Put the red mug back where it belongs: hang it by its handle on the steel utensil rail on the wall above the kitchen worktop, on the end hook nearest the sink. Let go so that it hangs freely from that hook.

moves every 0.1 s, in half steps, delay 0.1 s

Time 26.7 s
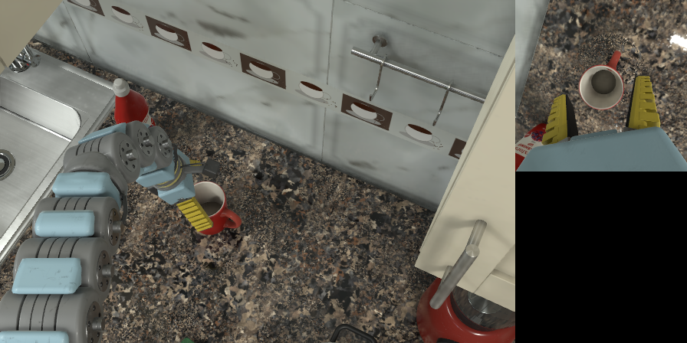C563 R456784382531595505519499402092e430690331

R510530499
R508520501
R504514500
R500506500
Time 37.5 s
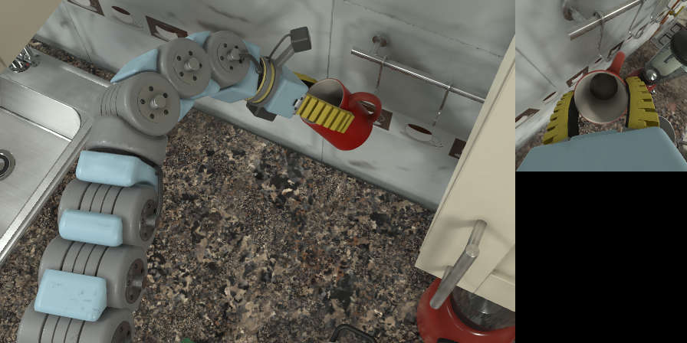C563 R514711386573567510544465417074e446668325

R513504525502498498500
R512506519
R511514511499500494500
R509518507499500492500
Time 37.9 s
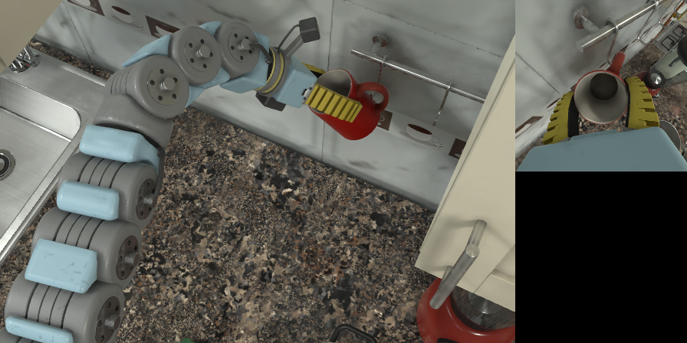C563 R517713391574567511544465417074e446665331

R508520503498500486500e492540503
R510518501498500478500
R508522499497500470500
R506518501496500466500
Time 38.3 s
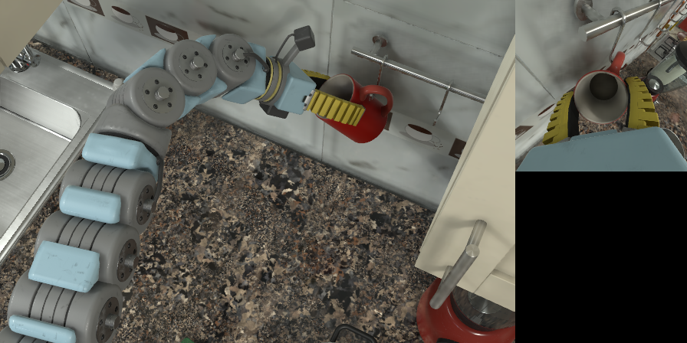C563 R519717391582557510539458418074e444673333

R508518499496500466500
R508514501496498466500
R508516499496498468500e480574500
R504512502497500472500e477570507
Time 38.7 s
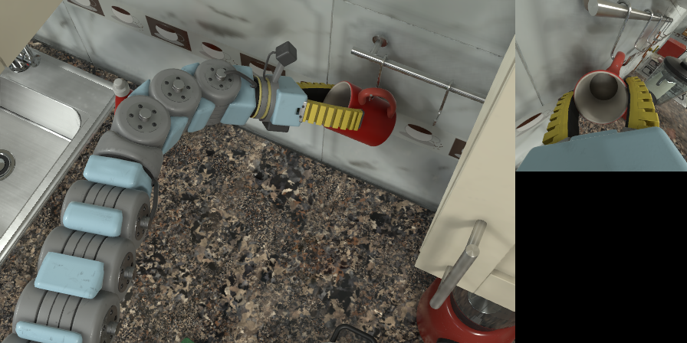C563 R521722391593535509527447420074e439687333

R504510500498500478500
R502504500498500484500
hold
hold
